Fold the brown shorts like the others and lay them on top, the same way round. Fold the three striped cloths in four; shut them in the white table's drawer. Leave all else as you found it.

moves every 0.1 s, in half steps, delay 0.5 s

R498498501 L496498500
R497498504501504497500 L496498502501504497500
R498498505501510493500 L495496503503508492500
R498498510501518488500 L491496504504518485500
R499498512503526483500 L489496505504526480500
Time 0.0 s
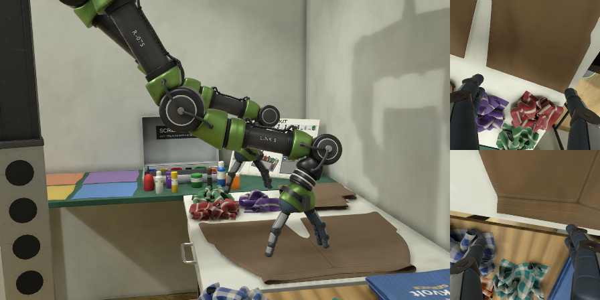C510 R541608526500600500592500540126t500425646i512574647m488574647e475525531 L517599639500600500408500460126t500575645i512426647m488426647e455507638

R501498515504532482500 L484500504505532479500
R503500514504534482500 L475504499506534481500
R505498515504536482500 L464508496507536483500
R505498515505536484500 L455510491508538485500
R504494516505538484500 L445512489509540487500
R501492515506538486500 L436512489510540488500
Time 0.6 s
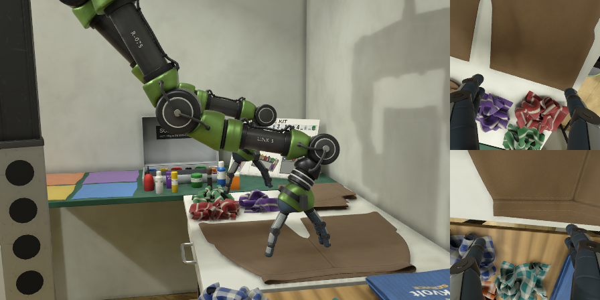C510 R542608527505600500595495532126t500425646i512574647m488574647e472526531 L517599639506600501405506468126t500575645i512426647m488426647e448514637

R499492516507538487500 L428512489509540491500
R499490516509538487500 L421510490510540493500
R496490515510538488500 L413510492510540497500
R496488515509538491500 L407508493511540499500
R495488516510538493500 L403506495512540501500
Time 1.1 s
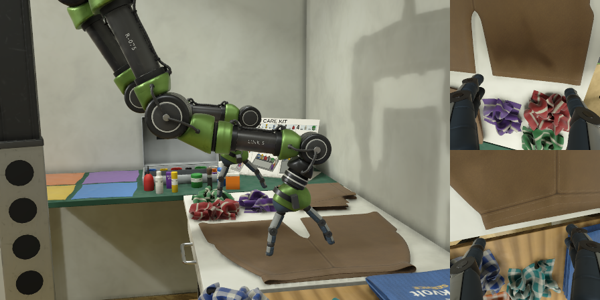C510 R543608530517599501598483509126t500425646i512574647m488574647e466529531 L512601639518598503402518491126t500575645i512426647m488426647e432524634

R493486517510538493500 L400504496512540501500
R490484516511538495500 L403504497510542502500
R488484517511538495500 L406504500510542502500
R488482517513538496500 L413504501512542501500
R487482518514538497500 L420502502511540499500
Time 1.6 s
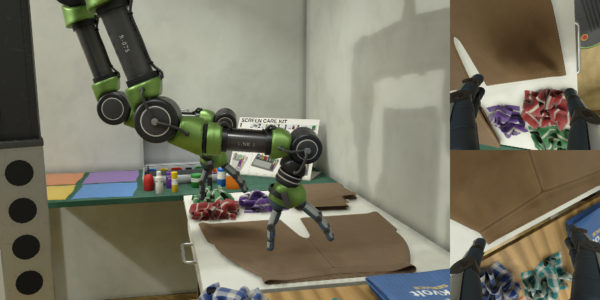C510 R543606533526596500594474478126t500425646i512574647m488574647e461531530 L495603636524597503406523524126t500575645i512426647m488426647e412532631

R487482518515538499500 L425500502511540499500
R483480520514538502500 L429498502510540497500
R481480521515538504500 L430498504511540499500
R481478521517536503500 L433496504511540499500
R479478521518536504500 L436496507511540499500
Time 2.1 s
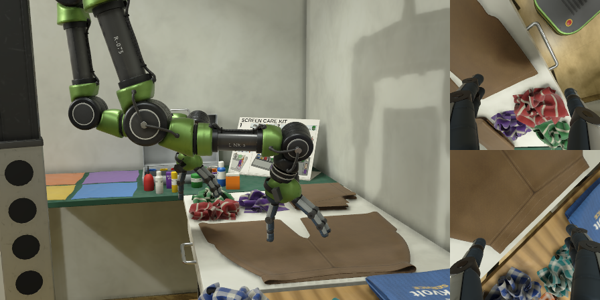C510 R542604537530596499585473454126t500425646i512574647m488574647e455533530 L477604636524597503416520550126t500575645i512426647m488426647e391535632

R478476522518536504500 L437494509511540499500
R477474525519534506500 L438492511512540501500
R475472526520534508500 L438488511513540503500
R478474522520530508500 L445488510511538504500
R480478519515526508500 L455488509510532502500
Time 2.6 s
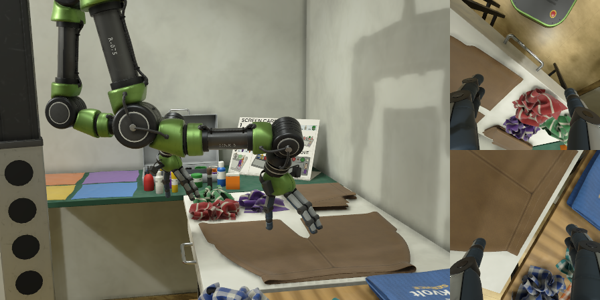C510 R539599541529596501567481428126t500425646i512574647m488574647e449534530 L460604636526596503436515576126t500575645i512426647m488426647e373534634

R487484513512518505500 L470492506507522501500
R490490507
L492498502
hold
hold
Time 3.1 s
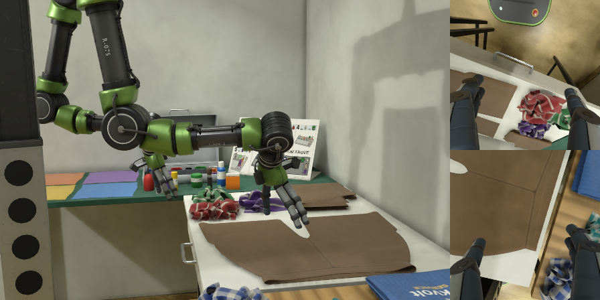C510 R535594546525596507547495412126t500425646i512574647m488574647e443535530 L448602638526597503461507592126t500575645i512426647m488426647e358530639

hold
hold
L497500499
R497498499 L495500498
hold
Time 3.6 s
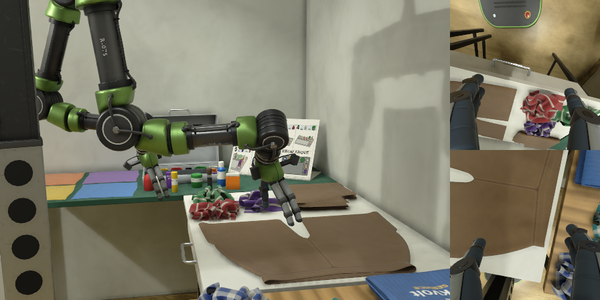C510 R533592548524597510540500408126t500425646i512574647m488574647e441535530 L444601639526597504470504595126t500575645i512426647m488426647e353528641

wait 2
R504488503t500505500i500495500m500495500 L520496499t500495500i500505500m500505500
R510478506t500512500i500488500m500488500 L544492498t500488500i500512500m500512500
R520466513 L577488497502498499500t500488500i500512500m500512500
R528460515t500511499i500490499m500490499 L597482498t500489500i500511500m500511500
R531456518t500511500i500489500m500489500 L612478500502496499500t500489500i500511500m500511500
R534454519499500503500t500511500i500489500m500489500 L616472504t500489500i500511500m500511500
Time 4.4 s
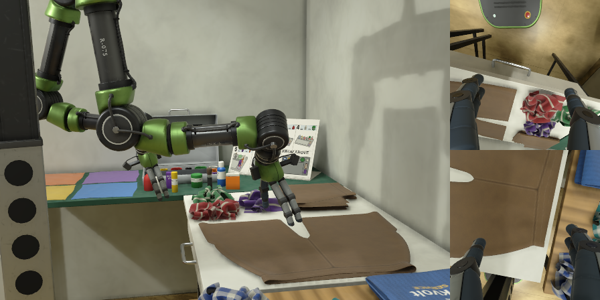C510 R533592548524597510540500408126t500425646i512574647m488574647e441535530 L444601639526597504470504595126t500575645i512426647m488426647e353528641

R531454518t500512500i500488500m500488500 L614466508t500489500i500511500m500511500
R530452519t500511500i500489500m500489500 L611460512502498499500t500489500i500511500m500511500
R525452519t500511500i500488500m500488500 L608456515t500489500i500511500m500511500
R526452521t500512500i500488500m500488500 L606452519502496499500t500489500i500511500m500511500
R525454519499500503500t500507500i500493500m500493500 L604446524502496499500t500489500i500511500m500511500
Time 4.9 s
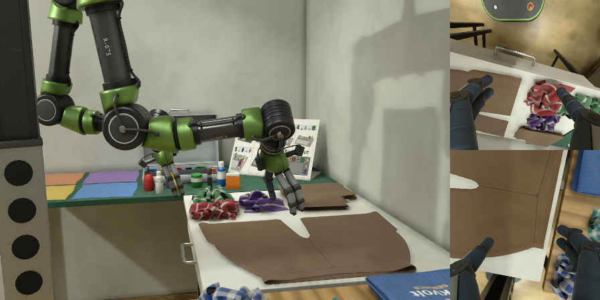C510 R537586550524597510540500408100t500441646i512558647m488558647e445535530 L459599639526596505469504595100t500559646i512442647m488442647e366533636

R526454521t500509499i500493499m500493499 L602442525502496499500t500496499i500504499m500504499
R524456521t500503500i500497500m500497500 L599438529t500484497i500512498m500512498
R521454521t500508498i500494499m500494499 L596436530502496499500t500496499i500503499m500503499
R519454520t500519495i500485497m500485497 L591432535t500485497i500512498m500512498
R519452520498500501500t500505500i500496500m500496500 L586428538502496499500t500505501i500498501m500498501
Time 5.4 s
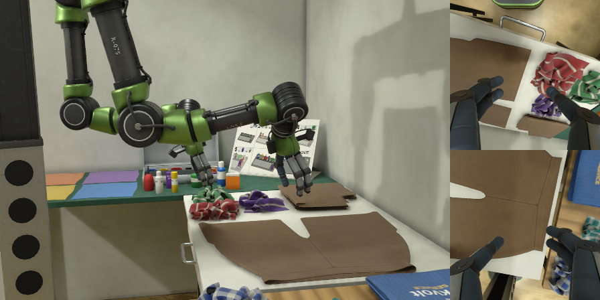C510 R543578554522597510540500408069t500456646i512542647m488542647e452533531 L481592641526596506467503594070t500544646i512457647m488457647e388535632

R517454521t500495502i500503501m500503501 L584424538502496499500
R517454521i500507502m500507502 L581420540t500508502
R517456521501500502500 L577418542503496501500
R517454521 L573416544
R515454521499500503500 L570412546502496499500
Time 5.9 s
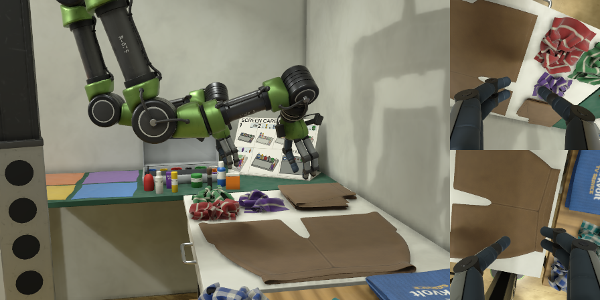C510 R549568558521597509540500408042t500471644i512530646m488530646e460531532 L504579647526596507464502593042t500529644i512470645m488470645e410533631

R513456521 L563412545502496499500
R509462518 L550422542
R505468515 L538436532
L522458522
R500488504
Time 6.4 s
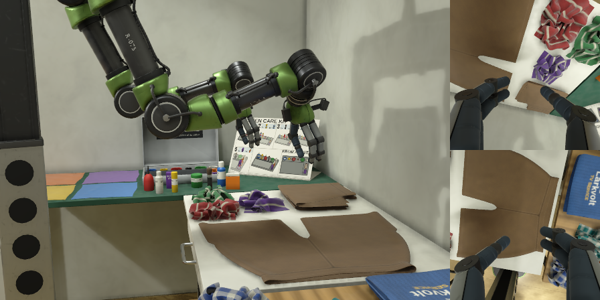C510 R553558562520598509540500408049t500466646i512533647m488533647e466529534 L521563656525596509462501593050t500534646i512467647m488467647e429526632

hold
hold
hold
hold
B504501497
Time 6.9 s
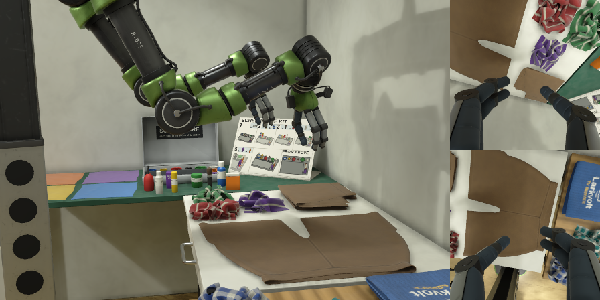C510 R556551566519598508540500408049t500466646i512533647m488533647e471527535 L532548664525596510461500592050t500534646i512467647m488467647e442518636

B512502492
B522504486
B530505481
B537506477
B543507473
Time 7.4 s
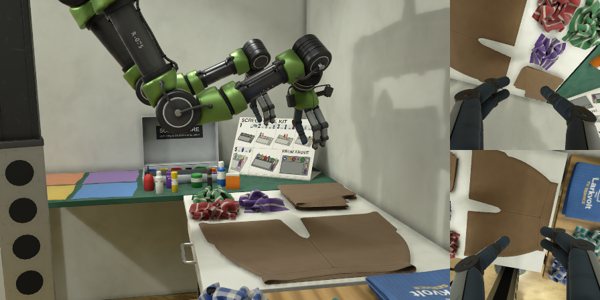C510 R556551566519598508540500408049t500466646i512533647m488533647e472527535 L533547664525596510461500592050t500534646i512467647m488467647e443518636

L498500501500498500500 B548508470
B550508468
B551508467
B551507467
B549507469
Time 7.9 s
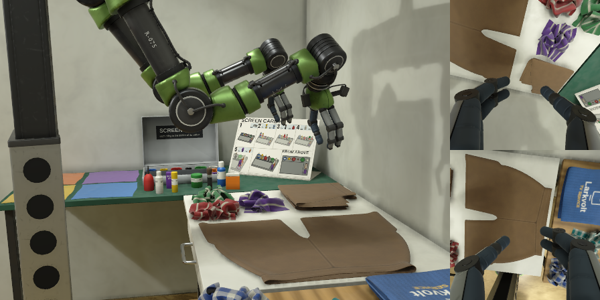C510 R567551563520598507534500406049t500466646i512533647m488533647e480526538 L550547662526596509467500594050t500534646i512467647m488467647e457518639

B546507471
R496498500 B541507474
B534506478
B526504483
B518503488
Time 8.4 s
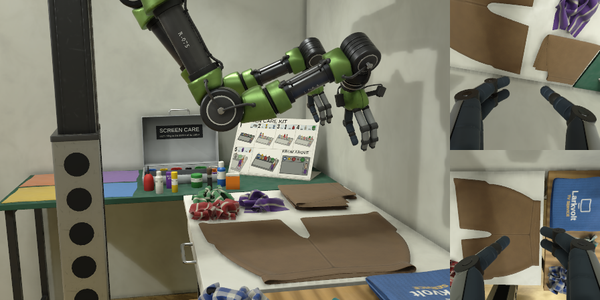C510 R586551557520598505523500403049t500466646i512533647m488533647e498527541 L580547658527596506476500597050t500534646i512467647m488467647e486518645

B509502494
hold
hold
hold
hold
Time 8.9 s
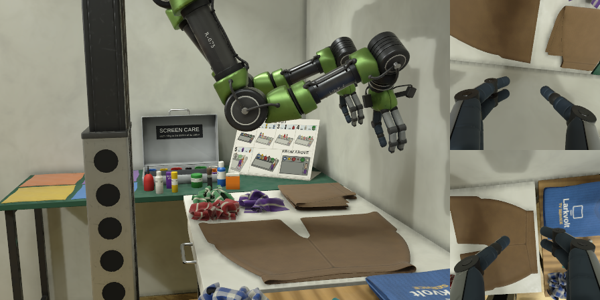C510 R602551550520598503514500401049t500466646i512533647m488533647e512527542 L606547651527596504485500599050t500534646i512467647m488467647e510518647

hold
hold
R498504501 L498504501
R494512501e502514499 L494510501e502512499
R494522501e502526499 L494522501e502526499
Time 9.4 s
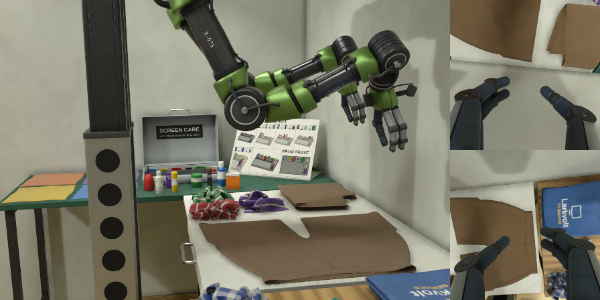C510 R602551549521598503514500401049t500466646i512533647m488533647e513527542 L606547650527596504486500599050t500534646i512467647m488467647e512518647

R494534501e504540500 L494536501e504538500
R498544501e504546500 L498546501e504546500
R501556502e503552501 L499558503e503550501
R501564502e500554500 L499564503e500554500
R498562501e500554500 L498564501e500554500
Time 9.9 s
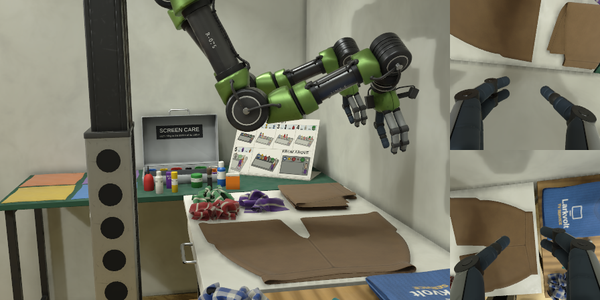C510 R603552549521598503514500401049t500466646i512533647m488533647e513527542 L607548650527596504486500599050t500534646i512467647m488467647e512518647

R496558502e500554500 L496558500e502552499
R496552500e502552499 L496552500e502552499
R496548502e503552501 L496548502e504550500
R496550502e503552501 L498550501e504550500
R498552501e503552501 L498552501e504552500
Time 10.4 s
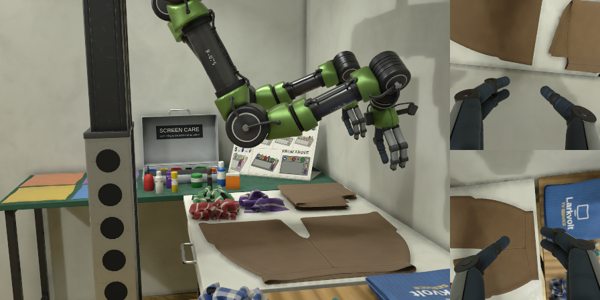C510 R603563549521598503514500401049t500466646i512533647m488533647e513537542 L607560650527596504486500599050t500534646i512467647m488467647e512528647

R498552501e503552501 L498552501e503552501
R498550501e504552500 L496550502e503552501
R496550502e503552501 L496552502e503552501
R496550502e503552501 L496552502e503552501
R496552502e503552501 L498554501e503552501
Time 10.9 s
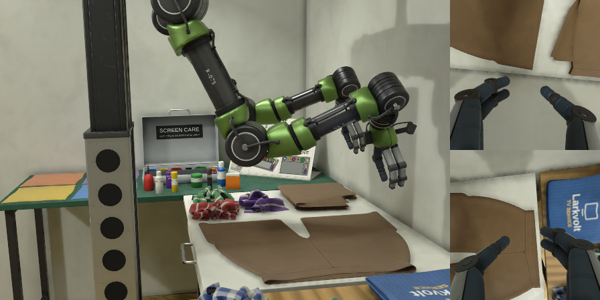C510 R603575549521598503514500401049t500466646i512533647m488533647e513548543 L607571650527596504486500599050t500534646i512467647m488467647e512539647

R498550501e504552500 L498550501e504552500
R498552501e504554500 L498552501e504552500
R498552501e504554500 L498552501e504552500
R498552501e503554501 L496552502e503552501
R498554501e503552501 L496554502e503552501
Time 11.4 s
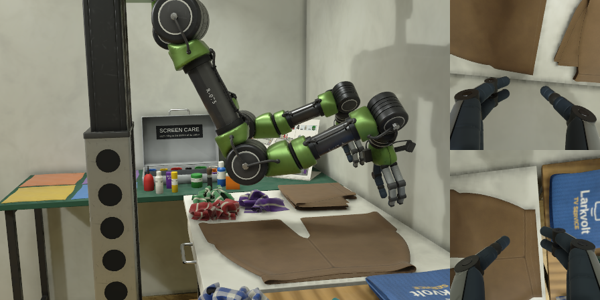C510 R603585549521598503514500401049t500466646i512533647m488533647e513559543 L607581650527596504486500599050t500534646i512467647m488467647e512551647

R498552501e503552501 L496552502e503552501
R496552502e503552501 L498552501e503552501
R496550502e503552501 L498552501e504552500
R496552502e503552501 L498552501e504552500
R498550501e504552500 L498552501e503552501
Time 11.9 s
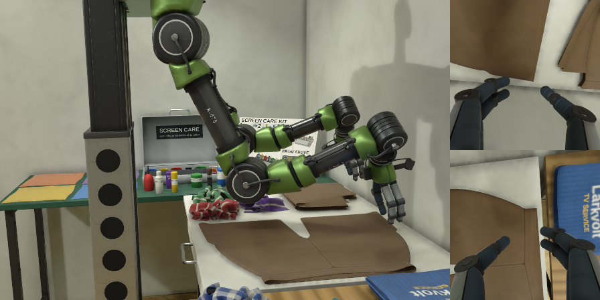C510 R603597549521598503514500401049t500466646i512533647m488533647e513571542 L607594650527596504486500599050t500534646i512467647m488467647e512562647

R498546501e504552500 L498546501e504552500
R498538501e508548498 L498538501e506548499
R498526501e506536499 L498526501e506536499
R498514501
hold
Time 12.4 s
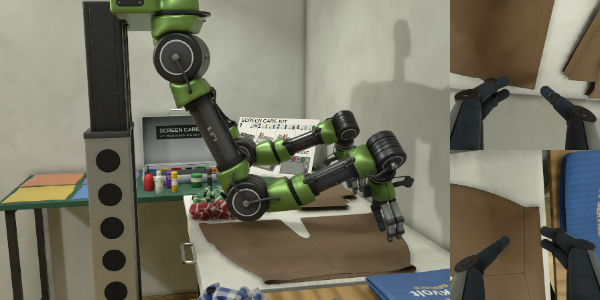C510 R603609549521598503514500401049t500466646i512533647m488533647e513582543 L607605650527596504486500599050t500534646i512467647m488467647e512573647

hold
hold
R504500503499500503500 L509504504499500503500
R512500505498500505500 L522506504
R520504508497500508500 L539510507496500506500
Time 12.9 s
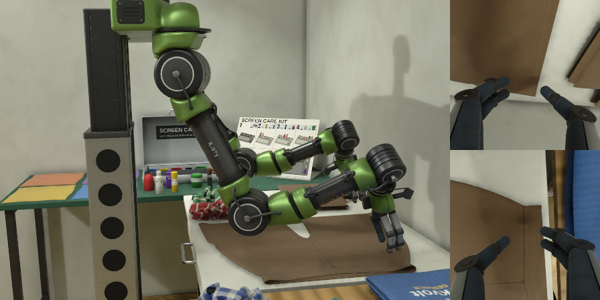C510 R603615549521598503514500401049t500466646i512533647m488533647e513591542 L607611650527596504486500599050t500534646i512467647m488467647e513582647

R524508508496500511500 L551516508497500508500
R527514509497500513500 L557522512496500511500
R526518507498500514500 L557528512496502511500
R526522507496500515500 L554534509494502510500
R523526506496500515500 L551536508494502510500
R519532506497500513500 L547542508496500509500
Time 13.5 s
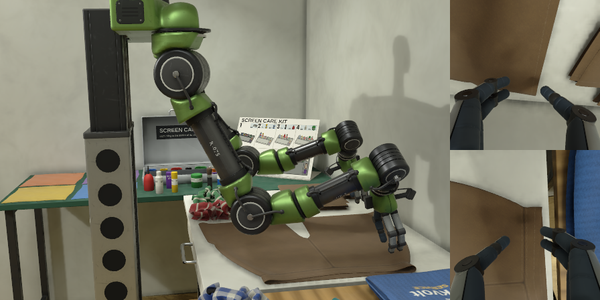C510 R604615550518598502514499401049t500466646i512533647m488533647e516590542 L610612650525597503486501599050t500534646i512467647m488467647e516580647

R516536505497500508500 L540544509
R511536504498500505500 L530542505499500503500
R508532503 L518536504
R503520501 L508522503
hold
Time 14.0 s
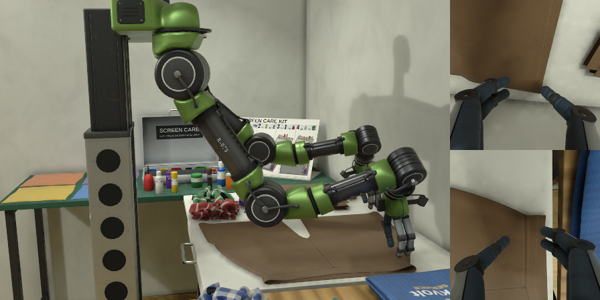C510 R609619551509600500514499401049t500466646i512533647m488533647e524585543 L621618652518598500487502599050t500534646i512467647m488467647e529568647

hold
hold
hold
hold
hold
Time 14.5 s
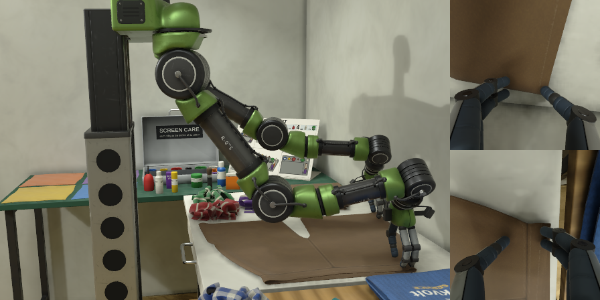C510 R613627552503600499514498401049t500466646i512533647m488533647e528583543 L629627653514599499487503599050t500534646i512467647m488467647e538556647

L494496501
hold
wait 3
R498500501 L496500502
R498502501 L496502502
R498506501 L496504502
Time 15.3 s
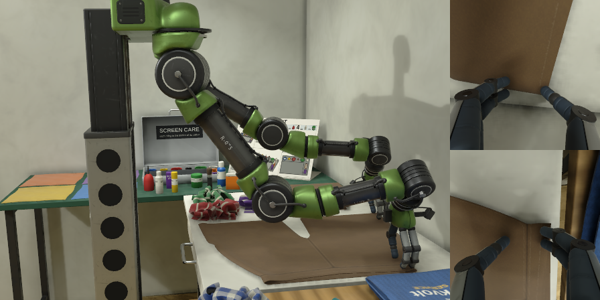C510 R613627552503600499514498401049t500466646i512533647m488533647e528583543 L628627653515599499487503599050t500534646i512467647m488467647e538557647

R498506501 L498506501
R498506501 L498506501
R498506501 L498506501
R498508501 L496506502
hold
R498506501
R498504501t500499500
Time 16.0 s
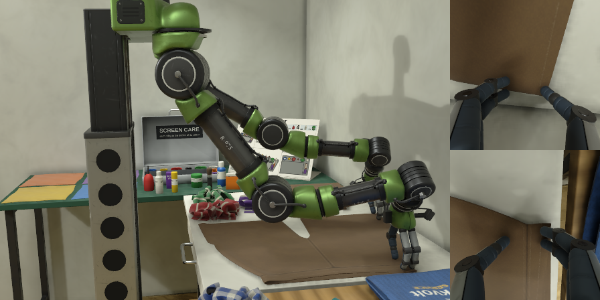C510 R613628552503600499514498401049t500466646i512533647m488533647e528583543 L629628653515599499486503599050t500534646i512467647m488467647e538556647

hold
hold
R497504504t500505500i500495500m500495500 Lt500495500i500504500m500505500
R498504505 L496504497
R497504508t500505500i500495500 Lt500495500i500505500m500505500
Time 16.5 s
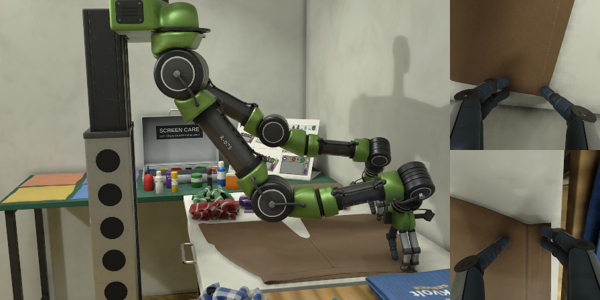C510 R613629552504600499514498401049t500466646i512533647m488533647e528583543 L629629653515599499487503599050t500534645i512467646m488467647e539554647

R497506508t500505500i500495500m500495500 L497504495t500495500m500505500
R497506508t500505500i500495500m500495500 L497504495t500495500i500504500m500505500
R497504508t500505500i500495500m500495500 L496504493t500495500i500504500m500505500
R497504508t500505500i500495500m500495500 L496504493t500495500i500504500m500505500
R497504508t500505500i500495500m500495500 L496504493t500495500i500504500m500505500
R497504508t500505500i500495500m500495500 L497504495t500495500i500504500m500505500
R497506508t500505500i500495500m500495500 L497504495t500495500i500504500m500505500
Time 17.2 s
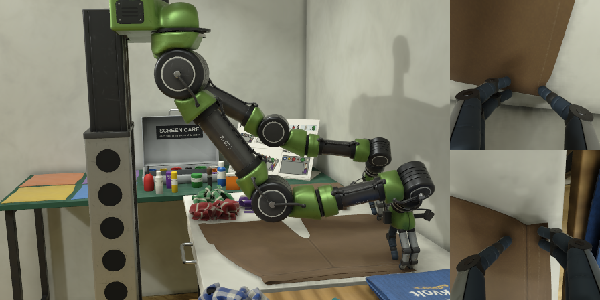C510 R613629552504600499514498401041t500470646i512528647m488529646e528583543 L629629653515599499487503599041t500529645i512469646m488473647e539554647

R495504507t500506500i500495500m500496500 L497504495t500495500i500504501m500505500
R495504507t500506500i500495500m500496500 L496504493t500495500m500505500
R496506506t500506500i500495500m500496500 L496506493t500495500i500504501m500505500
R497506508t500506500i500494500m500495500 L495506494t500495500i500504500m500505500
R497506508t500506499 L496504496t500495500i500504500m500505500
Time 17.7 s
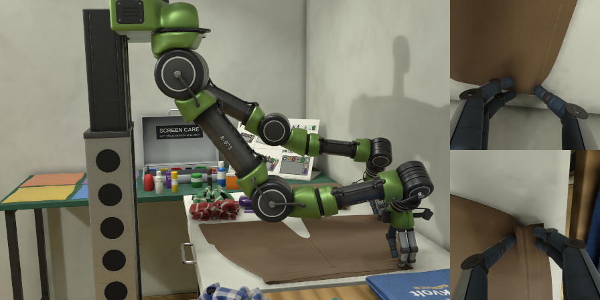C510 R613628554504600499514498401029t500476646i512521647m488523646e528583544 L629629651515599499486503599028t500522645i512475646m488480647e540553646

R497506508t500501499i500494499m500495500 L496504496t500496500i500504501m500505500
R496506506i500494499m500495500 L496504496t500496500m500506500
R497504508t500499500i500494500m500495500 L496504496t500495500i500504500m500506499
Ri500495500m500495500 L496506496t500495500i500504500m500506499
R496506506i500494500m500495500 Lt500495500i500504501m500506500
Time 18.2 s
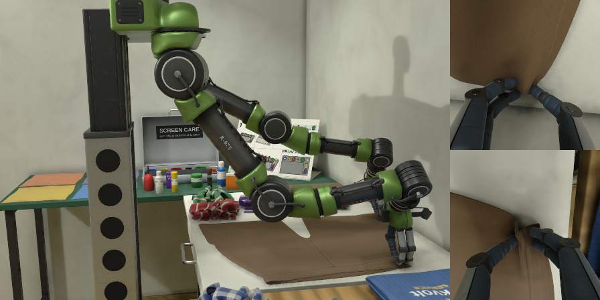C510 R612628555504600499514498401018t500482646i512515647m488518646e527583545 L629629650515599499487503599015t500515645i512480646m488487647e541551645

Ri500494499m500495500 L496504500t500495500
R497506504i500494499m500495500 Lt500499500i500504501m500506500
R497504504i500494499m500495500 Li500505500m500506499
Rm500495500 Li500506500m500504499
Ri500495500m500495500 L493506504i500506500
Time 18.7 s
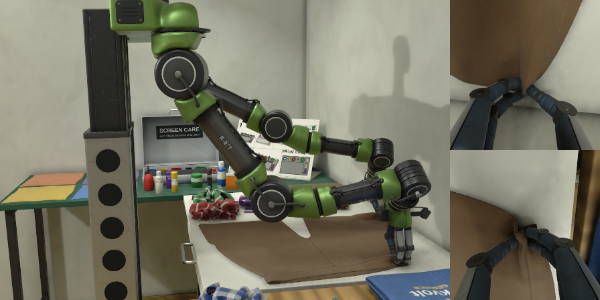C510 R612628556504600499514498401012t500482645i512509647m488513647e527583545 L630629648515599499487503599003t500510646i512486646m488493647e541550645

Rm500494500 Lt500496498i500502499m500505498
Rm500494500 Lt500484492i500510495m500514493
Rt500507498i500494497m500495498 Lt500473484i500519489m500523487
Rt500520492i500484492m500486493 Lt500466478i500525486m500529483
Rt500531484i500476486m500478487
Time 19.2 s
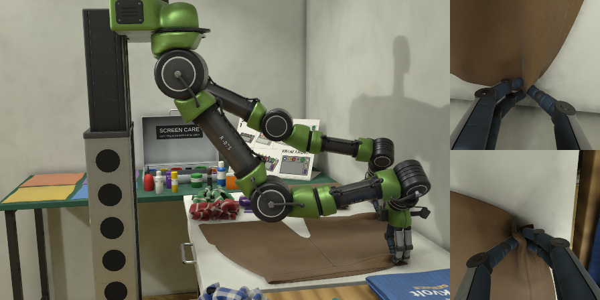C510 R612628557504600499514498401006t500482645i512504647m488507647e527584545 L630628648515599499487503599001t500510647i512490647m488495648e542549644

Rt500532481i500473483m500477485 Lt500468479
Rm500478486 L493502504
R498498501501500497500t500530483 L488492504502500499500
R496492500501500493500 L481478503502500495500
R491482500503500487500 L473458500504500491500
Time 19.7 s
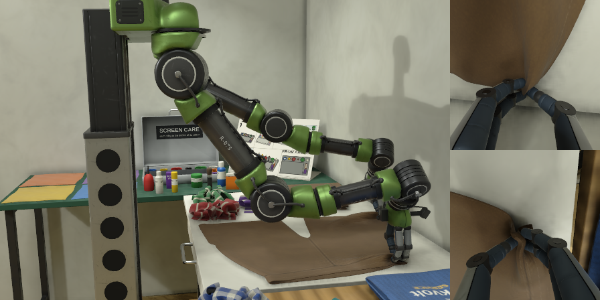C510 R612628557504600499514498401002t500483645i512502647m488502646e527584545 L630628648515599499487503599000t500508645i512493645m488496647e541550644

R489474501504500485500 L465440497504500487500
R487470500505500484500 L459432494506500486500
R487470500504500482500 L455432496506498486500
R487472500503500483500 L453436496505498484500
R487472500503500483500 L453436496504498485500
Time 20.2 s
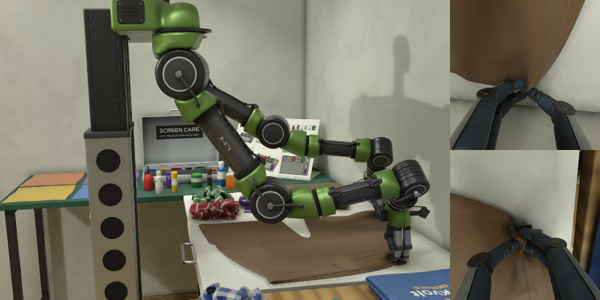C510 R612628557506600499514499401000t500485644i512501647m488501645e526584545 L629627648516599499487503599000t500508645i512494645m488496647e538555645

R485472501503500483500t500529483 L450438494503500483500
R484472499502500481500 L450438494503500483500
R482474500502500481500 L447442493503500483500
R482474500502500481500 L447442493503500483500
R482476500502500481500 L445444494504500485500
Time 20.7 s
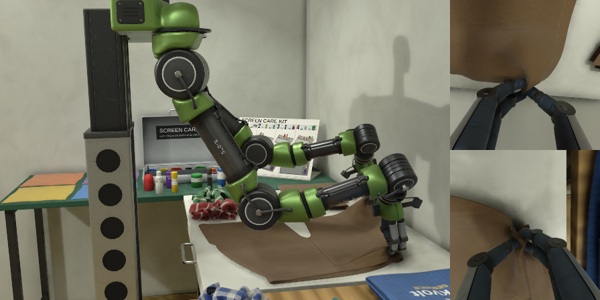C510 R610622557518598502514500401000t500486644i512501647m488501645e520588545 L621613647527596504486500599000t500508645i512494645m488496647e525571645

R481478498503500483500 L444446495504500485500
R479478499503500483500 L443448493502500486500
R478478500503498483500 L440450492501500484500
R478478500504500480500 L440452492501500484500
R478480500502500481500 L438454493503500483500
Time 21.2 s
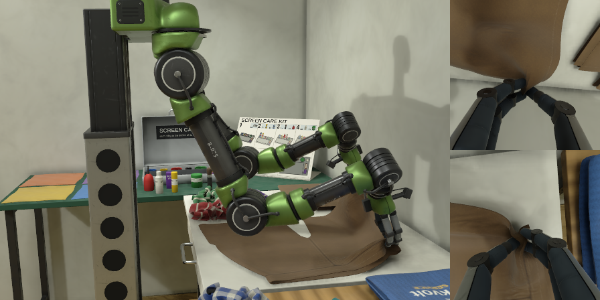C510 R607617557531595504514500401000t500486644i512501647m488501645e512592545 L611601645539592505486500599000t500508645i512494645m488496647e515581644

R478482500502500481500 L436454492504500485500
R478484500503500483500 L437456491502500486500m500528483
R479486499502500486500 L445464494503500487500
R484488499501500488500 L455474496502500490500
R489492501501500493500 L472484498
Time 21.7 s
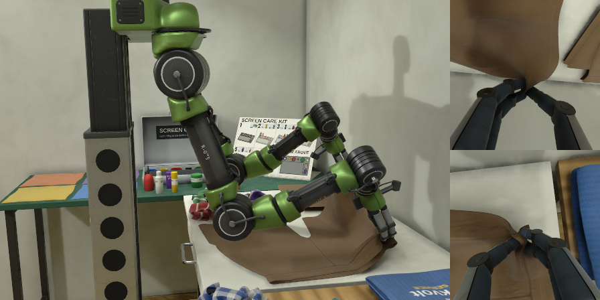C510 R604613556543590506514500401000t500486644i512501647m488501645e504595545 L599590644549587507486500599000t500508645i512494645m488496647e505587644

R494496501
hold
hold
hold
hold
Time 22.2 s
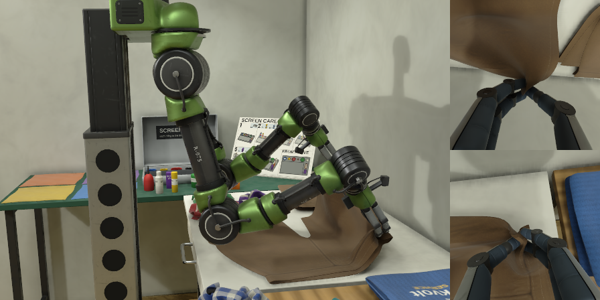C510 R600610556552585507514500401000t500486644i512501647m488501645e496597545 L589583642557582508486500599000t500508645i512494645m488496647e497591644

hold
R496498502
hold
hold
hold
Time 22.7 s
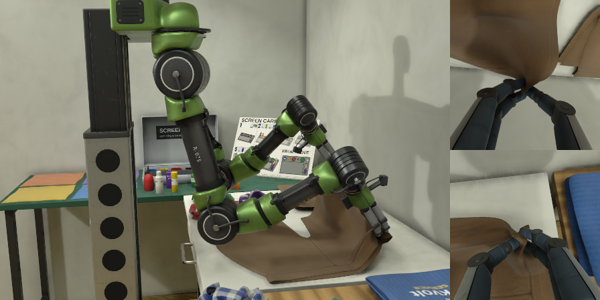C510 R600609556553585507514500401000t500486644i512501647m488501645e495597545 L588582642557581508486500599000t500508645i512494645m488496647e496591644

B498500500
L498498501 B490500500
B478500500
B465500500
B454500500
B445500500
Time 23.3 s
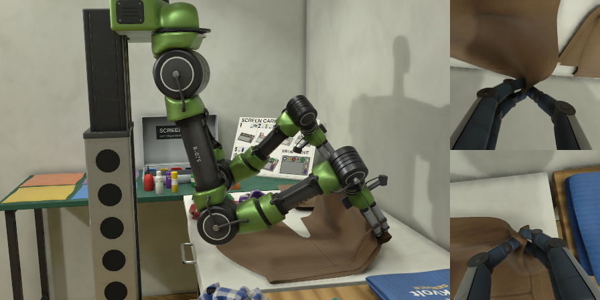C510 R600609556553585507514500401000t500486644i512501647m488501645e495598546 L588582642557581508486500599000t500508645i512494645m488496647e496591644

B438500500
B435500500
B435500500
B438500500
B443500500
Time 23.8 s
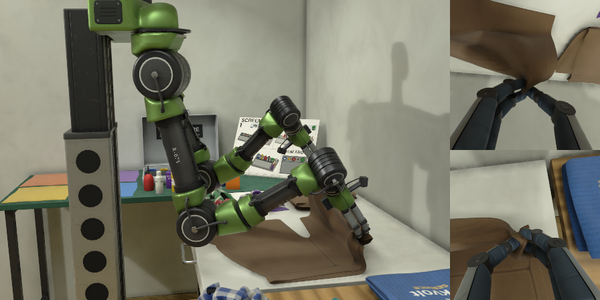C510 R587610554553585507514500401000t500486644i512501647m488501645e481598544 L575582640557581508486500599000t500508645i512494645m488496647e482591642

B450500500
B460500500
B472500500
B485500499
hold
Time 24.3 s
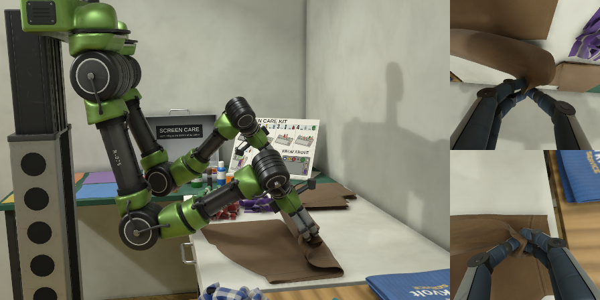C510 R550609549553585507514500401000t500486644i512501647m488501645e448598539 L538582635558581508486500599000t500508645i512494645m488496647e449591637

hold
hold
hold
hold
hold
